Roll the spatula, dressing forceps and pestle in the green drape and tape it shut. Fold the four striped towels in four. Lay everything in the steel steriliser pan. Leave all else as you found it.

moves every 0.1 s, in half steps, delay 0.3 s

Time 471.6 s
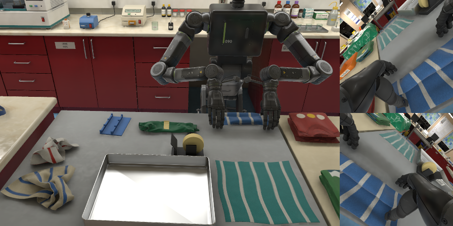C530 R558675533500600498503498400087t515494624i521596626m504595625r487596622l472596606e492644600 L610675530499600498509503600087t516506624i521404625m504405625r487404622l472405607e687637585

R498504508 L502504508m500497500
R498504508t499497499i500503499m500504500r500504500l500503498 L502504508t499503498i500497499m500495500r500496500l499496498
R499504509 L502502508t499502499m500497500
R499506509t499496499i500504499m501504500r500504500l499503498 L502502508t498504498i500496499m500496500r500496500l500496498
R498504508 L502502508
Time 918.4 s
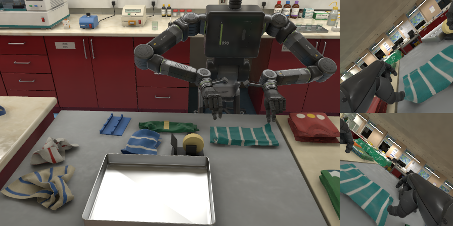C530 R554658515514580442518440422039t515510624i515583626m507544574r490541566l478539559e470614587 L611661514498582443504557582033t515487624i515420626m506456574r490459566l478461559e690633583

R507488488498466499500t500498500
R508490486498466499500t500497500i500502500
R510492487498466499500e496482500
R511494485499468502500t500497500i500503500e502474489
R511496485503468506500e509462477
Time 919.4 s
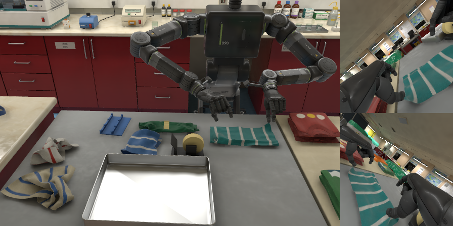C530 R559655509537582458557444440049t515503624i515590626m507544574r490541566l478539559e467602586 L611661513498582443504557582033t515487624i515420626m506456574r490459566l478461559e690633583

R523496481509472512500e532494468
R523494481509470512500t500496500i500503500e533508471
R523498481509470512500t500497500e539518469
R524496482507470511500t500497500i500503500e541518468
R524498482507472511500t500498500e547520467
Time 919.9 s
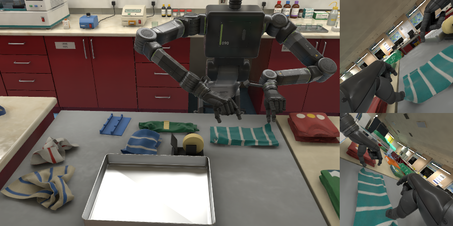C530 R564655504537589474576455454055t515500624i515594626m507544574r490541566l478539559e474595577 L611661513498582443504557582033t515487624i515420626m506456574r490459566l478461559e690633583

R526498483508472514500t500497500i500503500e553512464
R528498484508476518500
R530504485506478522500t500496500i500503499
R532508484505480524500
R534514485504480525500t500497499i500504499
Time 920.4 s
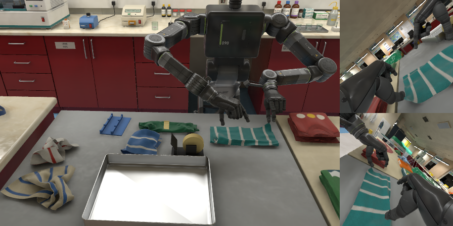C530 R570655500532594489590466471062t515494624i515600626m507544574r490541566l478539559e485599570 L611661513498582443504557582033t515487624i515420626m506456574r490459566l478461559e690633583

R533520487505480528500
R529526489505480528500t500497499i500507498
R526530492503480527500
R518536497503484523500
R512540500
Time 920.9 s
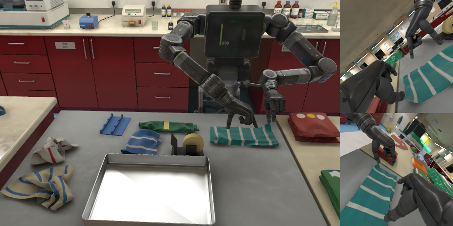C530 R577659496512599498598488487068t515490623i515602625m507544574r490541566l478539559e503596560 L612661513498582443504557582033t515487624i515420626m506456574r490459566l478461559e690633583

R503542502
R501538503
R499526502
R499512502
R499502502
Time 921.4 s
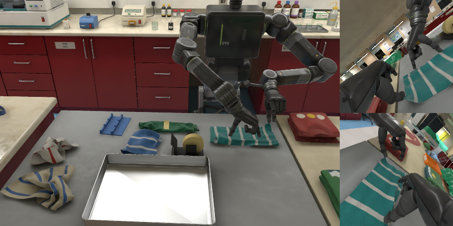C530 R580669495500600501600500496072t515488623i515606624m507544574r490541566l478539559e518600557 L612661513498582443504557582033t515487624i515420626m506456574r490459566l478461559e690633583

hold
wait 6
R498498503
R498502503
R498504503
R499506502
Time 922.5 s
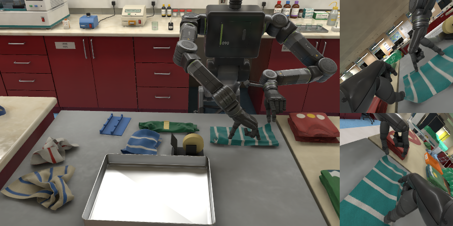C530 R580672495500600500600500495072t515488623i515606624m507544574r490541566l478539559e519603557 L612661513498582443504557582033t515487624i515420626m506456574r490459566l478461559e690633583

R499506502
R499506502
R499506502
R499504502
R499506502
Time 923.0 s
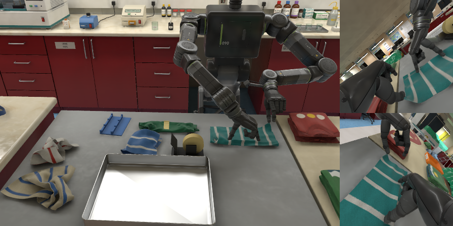C530 R580674495500600500600500495072t515488623i515606624m507544574r490541566l478539559e519604557 L612661513498582443504557582033t515487624i515420626m506456574r490459566l478461559e690633583

R499506502
R498506503
R498508503
hold
Ri501500500
